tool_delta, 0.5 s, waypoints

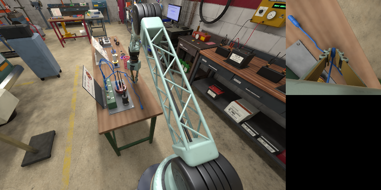R -93 746 937, -2 100 -5, 94 0 -35, 18. Camera 1585, 0 72 70, 100 0 0

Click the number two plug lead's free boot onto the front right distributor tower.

R458493410498470495482
